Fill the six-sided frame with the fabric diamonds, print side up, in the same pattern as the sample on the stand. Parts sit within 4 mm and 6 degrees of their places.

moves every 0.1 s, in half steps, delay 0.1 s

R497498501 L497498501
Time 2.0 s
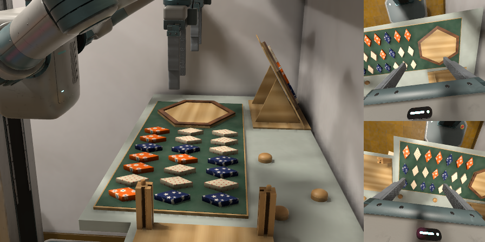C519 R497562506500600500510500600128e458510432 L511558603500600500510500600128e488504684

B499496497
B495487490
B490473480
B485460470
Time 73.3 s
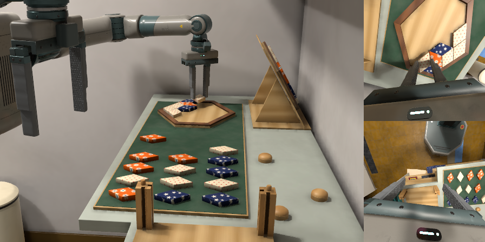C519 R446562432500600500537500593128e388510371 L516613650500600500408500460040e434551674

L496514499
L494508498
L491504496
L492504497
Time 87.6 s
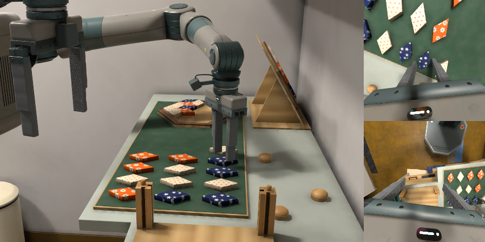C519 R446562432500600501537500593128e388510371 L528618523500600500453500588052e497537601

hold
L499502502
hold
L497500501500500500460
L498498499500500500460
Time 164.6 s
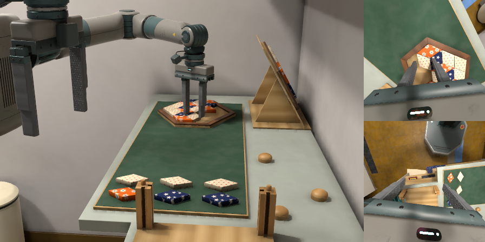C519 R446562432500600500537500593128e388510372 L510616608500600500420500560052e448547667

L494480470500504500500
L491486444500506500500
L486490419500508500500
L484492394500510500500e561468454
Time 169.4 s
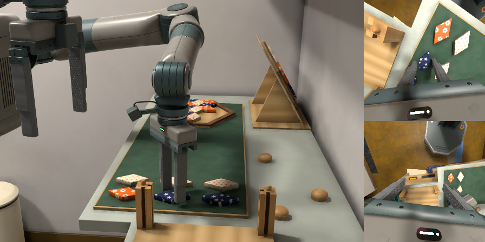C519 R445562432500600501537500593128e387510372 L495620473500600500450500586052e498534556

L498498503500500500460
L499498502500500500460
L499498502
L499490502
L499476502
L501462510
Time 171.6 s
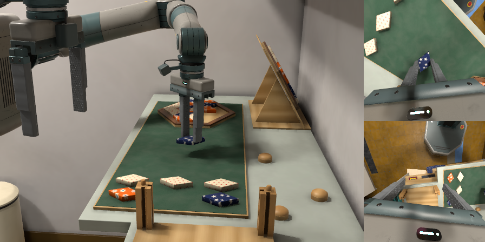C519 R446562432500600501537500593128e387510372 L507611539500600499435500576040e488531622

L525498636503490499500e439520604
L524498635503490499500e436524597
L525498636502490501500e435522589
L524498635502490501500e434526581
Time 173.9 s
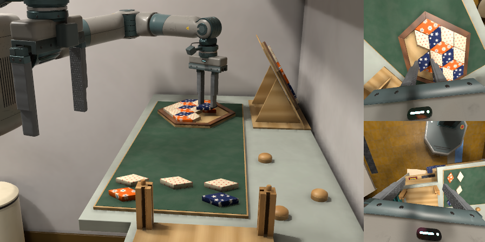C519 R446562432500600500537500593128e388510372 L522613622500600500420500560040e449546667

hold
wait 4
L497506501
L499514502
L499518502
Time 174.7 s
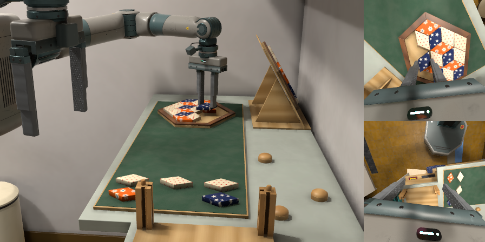C519 R446562432500600500537500593128e388510372 L522613622500600500420500560040e449546667

L499514502
L494508501
L492504504
L493504503
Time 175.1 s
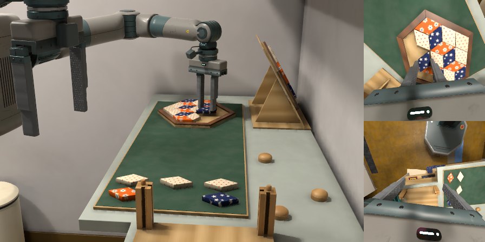C519 R446562432500600500537500593128e388510372 L522616622500600500420500560040e449547667

L496504502
L497504501
L498502499
hold
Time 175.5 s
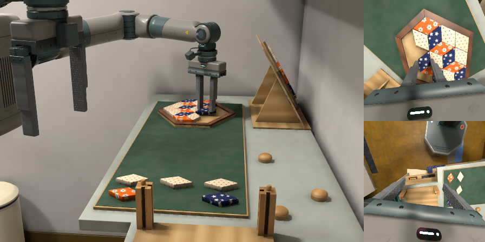C519 R446562432500600500537500593128e388510372 L521617623500600500420500560040e448547667

L497498498500500500512
hold
hold
hold
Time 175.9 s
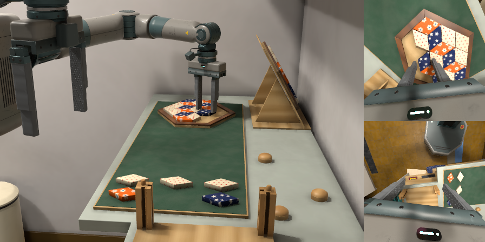C519 R446562432500600500537500593128e388510372 L521617623500600500420500560052e448547667

L498496499
L498488499
L497478498
L495476485500502500500
L492480468500506500500
L485486440500512500500
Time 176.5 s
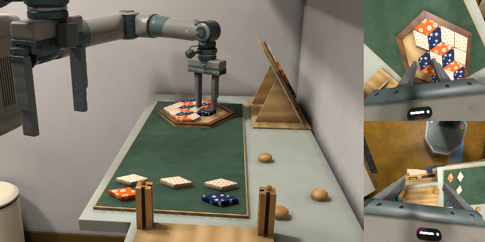C519 R446562432500600500537500593128e388510372 L521615623500600500420500560052e448547667

L480490415500516500500e536482474
L475494388500518500500e545474468
L472494371500518500500
L470496360500518500500
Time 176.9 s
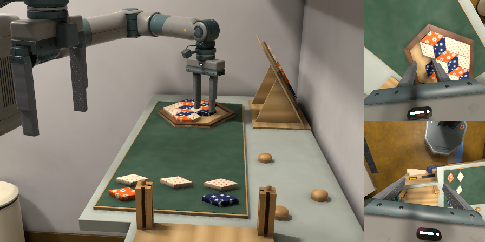C519 R446562432500600500537500593128e388510372 L519613610500600500425500566052e453545664

L469496358500518500500
L468498357500518500500e575470430
L468498357497518501500e577468419
L468498357499518502500
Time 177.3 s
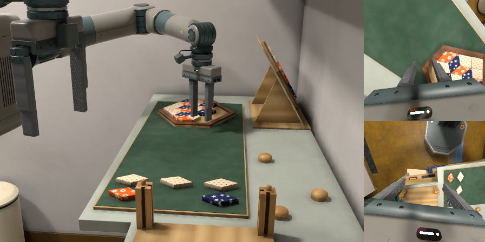C519 R446562432500600500537500593128e388510372 L514613586501600501432500574052e464540655

L469496358497518501500
L469498358498518499500
L469498358498518499500e573478390
L469498358500518500500e570478383
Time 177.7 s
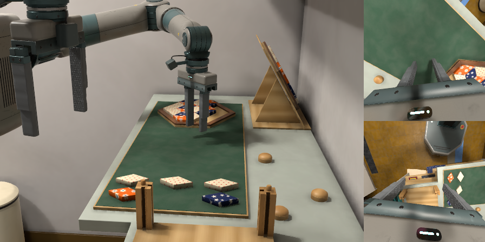C519 R446562432500600500537500593128e388510372 L510613562500600501440500580052e477535640

L469498358499518502500e564478377
L469498358497518501500e557484373
L469498358497518501500e551488371
L469500358498518499500e546492365
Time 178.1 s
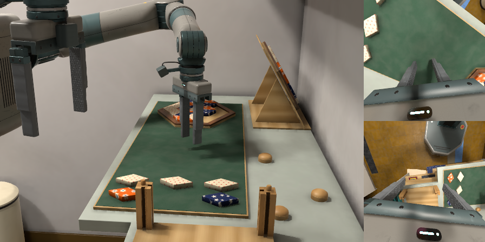C519 R446562432500600500537500593128e388510372 L506613538500600501449499586052e489531620

L469500358498518499500e539494361
L468502359498518499500e531498358
L469504362497518501500e524504362
L471506373497518501500e515506371
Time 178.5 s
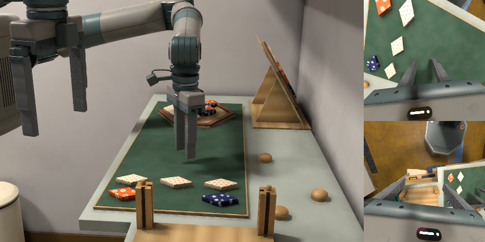C519 R446562432500600500537500593128e387510372 L501613514500600501459499591052e496529597

L476506391498518499500
L482504419498516499500
L487502443498512499500
L493500471
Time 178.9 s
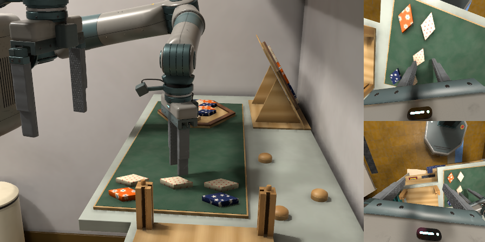C519 R446563432500600501537500593128e387510372 L497615494500600501468499595052e499530577

L496498488
L498498499
hold
hold
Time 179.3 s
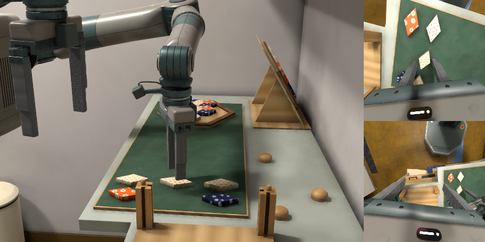C519 R446562432500600501537500593128e387510372 L496615490500600500471500596052e499530573

hold
hold
L501498506
hold
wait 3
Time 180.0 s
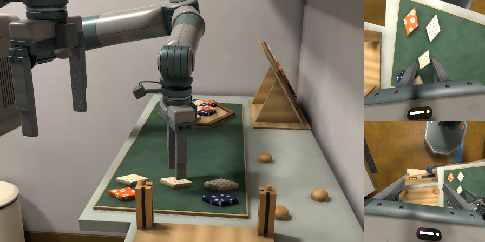C519 R446562432500600501537500593128e387510372 L497615490500600500471500596052e499531574

L498510503500502500500
L498522503
L498528503
L499526502
L499516502
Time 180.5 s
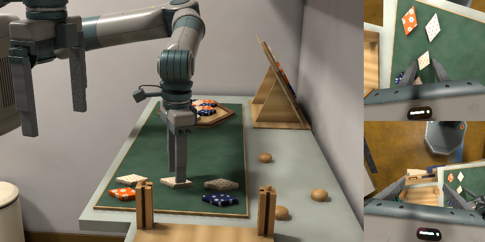C519 R446562432500600501537500593128e387510372 L497618491500600500472500596052e499532574

L499510502
hold
hold
hold
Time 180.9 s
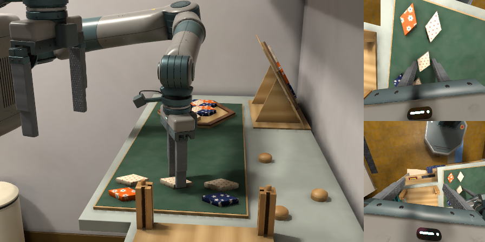C519 R446562432500600501537500593128e387510372 L497620491500600500472500596052e499534574

L497498501500500500460
L497498501500500500460
L499498502500500500460
hold
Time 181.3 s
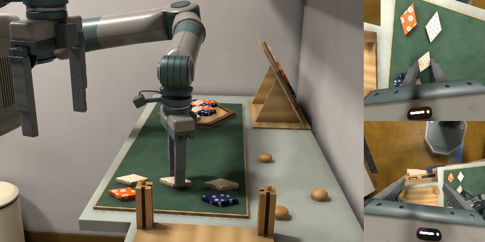C519 R446562432500600501537500593128e387510372 L497620491500600500472500596040e499534573

L499490502
L498476503
L499462509500496500500
L503454521500488500500
L509458544500478500500
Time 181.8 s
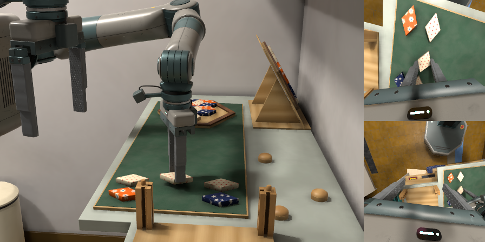C519 R446562432500600501537500593128e387510372 L497617491500600500471500596040e499532574

L517466569500470500500
L523478596500464500500e492484593
L527488616500460500500e487488611
L531492628500460500500
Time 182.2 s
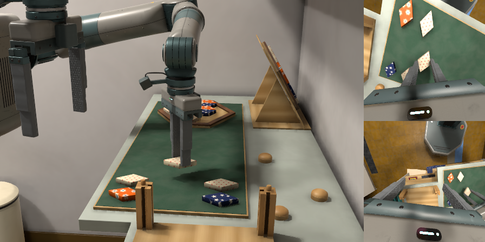C519 R446562432500600501537499593128e387510372 L500611503501600500454500589040e498529584

L532496633502460501500
L534498635502460501500
L534498635502458501500
L534498635502458501500e459508617
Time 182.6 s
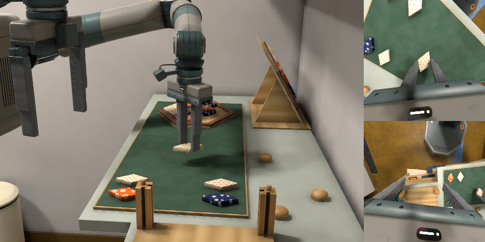C519 R446562432500600501537500593128e387510372 L505611525500600500435500576040e494529606

L532498633500458500500
L532498633500460500500
L532498633501460498500
L532498633503460499500
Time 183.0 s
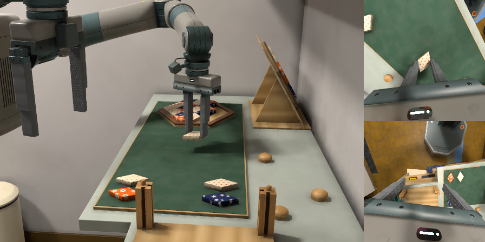C519 R446562432500600501537500593128e387510372 L510611548500600499418501558040e486531626

L532498633503458499500e443520590
L532498633502460501500e441514583
L534498635502458501500
L533498632501460498500
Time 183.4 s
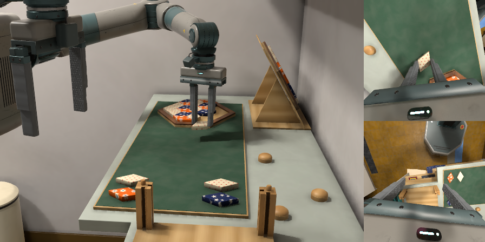C519 R446562432500600501537500593128e387510371 L516611570500600500407500537040e475534642

L533498632501458498500
L532498633501460498500
L532498633503460499500
L532498633503460499500
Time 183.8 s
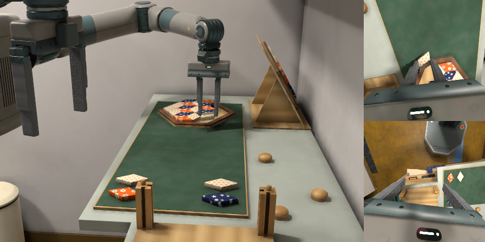C519 R446562432500600501537500593128e387510372 L521611590500600499401500516040e464539654

L533498632503458499500
L533500632501458498500
L533502632501460498500e466512526
L530504625501460498500e472506520
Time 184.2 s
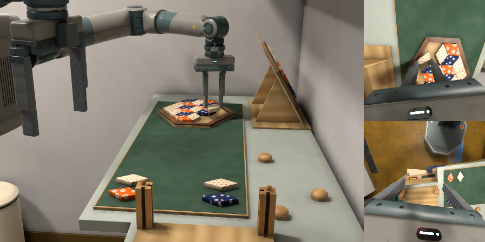C519 R446562432500600501537500593128e387510372 L527611616500600499401500489040e456543662

L526504613503460499500
L520504590503462499500
L515502565503468499500
L508500539501478498500
